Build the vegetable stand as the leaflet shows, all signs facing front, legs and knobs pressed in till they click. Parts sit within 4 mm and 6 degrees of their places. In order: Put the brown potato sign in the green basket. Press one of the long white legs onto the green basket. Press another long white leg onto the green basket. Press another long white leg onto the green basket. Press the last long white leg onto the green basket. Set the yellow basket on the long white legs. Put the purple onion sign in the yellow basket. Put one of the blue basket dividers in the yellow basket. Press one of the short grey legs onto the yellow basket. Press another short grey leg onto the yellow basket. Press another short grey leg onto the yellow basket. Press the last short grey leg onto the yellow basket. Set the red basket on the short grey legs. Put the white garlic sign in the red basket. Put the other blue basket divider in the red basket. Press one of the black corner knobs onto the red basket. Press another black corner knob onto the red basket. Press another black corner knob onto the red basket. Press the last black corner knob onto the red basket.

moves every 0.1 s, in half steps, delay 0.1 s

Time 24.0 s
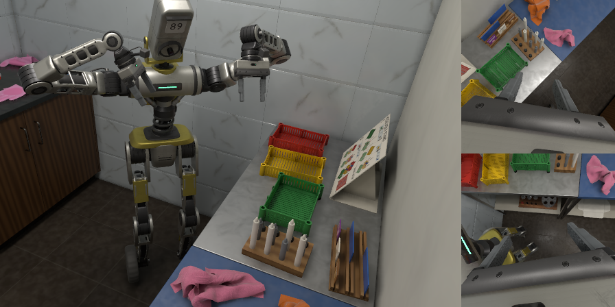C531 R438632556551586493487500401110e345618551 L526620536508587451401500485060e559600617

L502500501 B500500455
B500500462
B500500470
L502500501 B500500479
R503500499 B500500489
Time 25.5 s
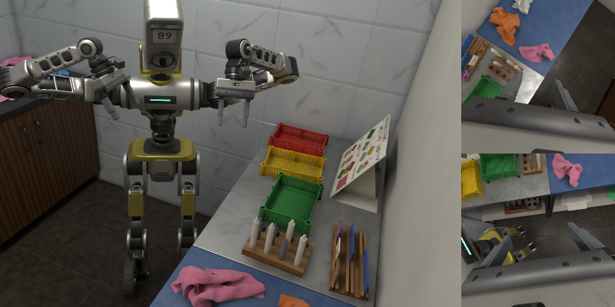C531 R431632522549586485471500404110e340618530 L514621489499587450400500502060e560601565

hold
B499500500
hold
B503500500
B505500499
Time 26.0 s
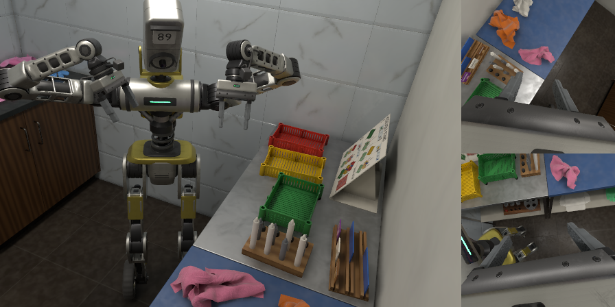C531 R431632521549586485471500404110e340618529 L514620488499587450400500502060e560601564

B506500499
B506500500
B506500501
B507500500
B508500500
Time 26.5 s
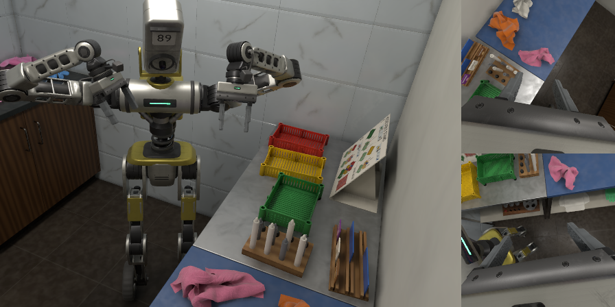C531 R431632518549586485471500404110e340618526 L515620484499587450400500502060e560601561

B509500500
B509500500
B509500500
B509500500
B510500500
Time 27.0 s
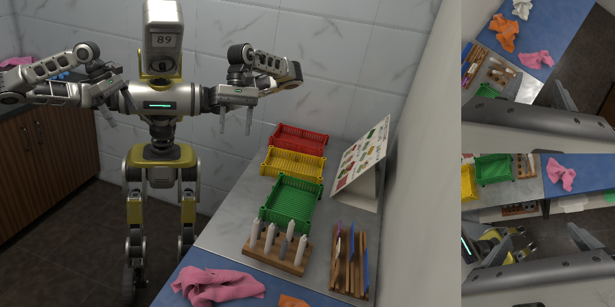C531 R432632513549586485471500404110e341618521 L515620480499587450400500502060e561601556

B511500500
B511500499
B510500499
B510500500
B510500500
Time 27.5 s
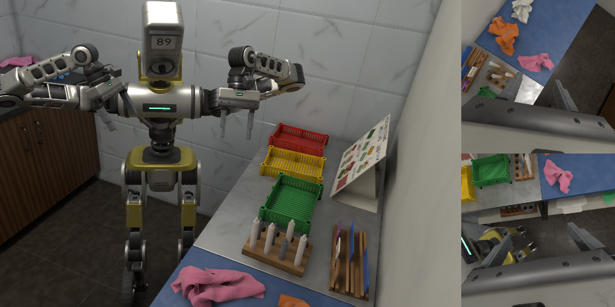C531 R432632507549586485471500404110e341618515 L516620474499587450400500502060e562601550

B510500500
B510500500
B510500500
B510500500
B509500500
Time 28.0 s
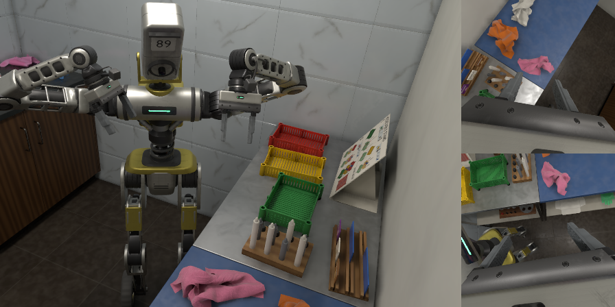C531 R433632502549586485471500404110e342618510 L517620468499587450400500502060e562601544

B508500500
B508500500
B507500500
B506500500
B506500500
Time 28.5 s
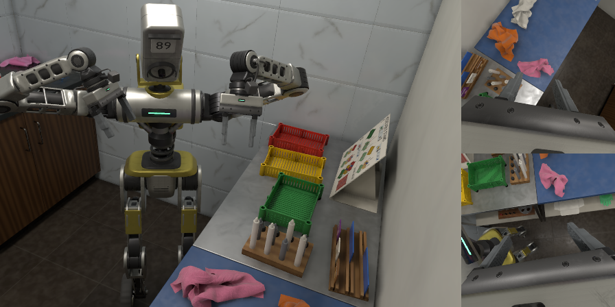C531 R433632497549586485471500404110e342618506 L517620464499587450400500502060e563601541

B505500500
B504500500
B503500500
hold
B501500500
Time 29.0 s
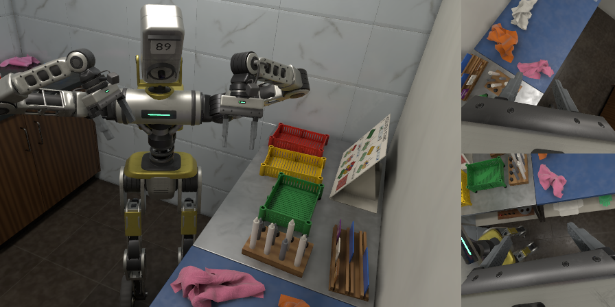C531 R434632495549586485471500404110e343618504 L517620461499587450400500502060e563601538

hold
hold
hold
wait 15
R481496485500514500500 L516516499504486500491
R461494471501528503500 L534532498509470500500
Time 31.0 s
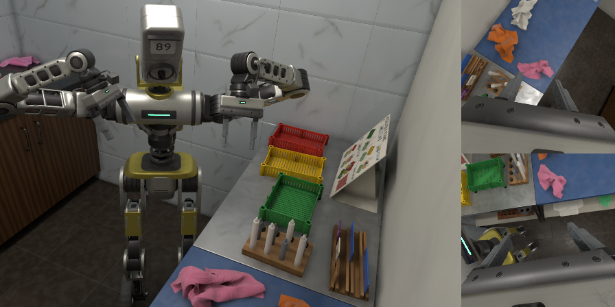C531 R432631493549586483467500406110e342618504 L519622461501587451400500498055e563601538

R451494464501534503500 L539538496511464501500
R451492464501536503500 L539538496510464502500
R452492465501536503500 L538538498510466502500
R452492465503534503500 L540536499510466502500
R452494465503534503500 L538536498509466504500e499502497
